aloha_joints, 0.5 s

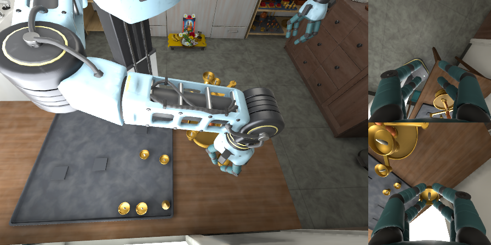R joints 80 44 -92 82 84 -80 44, 535 -244 244, 0 0 -100, 100 -9 0, 10, tips 19 -13 130, 19 13 131, -19 13 130, -19 -14 131. L joints 99 65 -109 89 -86 79 -4, 499 375 303, 1 0 -100, 88 -47 1, 32, tips 19 24 131, 19 -24 131, -19 -24 131, -19 24 131. Torso joints 852. Base. Camera 528 -447 686, -29 44 -85, 79 61 5
[1.733, 1.128, -1.897, 1.556, -1.498, 1.385, -0.077, 0.29, 0.019, 0.024, 0.131, 0.019, -0.024, 0.131, -0.019, -0.024, 0.131, -0.019, 0.024, 0.131, 1.390, 0.768, -1.602, 1.430, 1.463, -1.395, 0.762, 0.09, 0.019, -0.013, 0.130, 0.019, 0.013, 0.131, -0.019, 0.013, 0.130, -0.019, -0.014, 0.131, 0.852, 0.000, 0.000, 0.000]

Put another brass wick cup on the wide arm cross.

[1.731, 1.127, -1.898, 1.552, -1.497, 1.384, -0.080, 0.29, 0.019, 0.024, 0.131, 0.019, -0.025, 0.131, -0.019, -0.024, 0.131, -0.019, 0.025, 0.131, 1.391, 0.764, -1.602, 1.428, 1.463, -1.396, 0.762, 0.00, 0.018, -0.007, 0.128, 0.020, -0.001, 0.125, -0.018, 0.000, 0.125, -0.018, 0.000, 0.125, 0.852, 0.000, 0.000, 0.000]
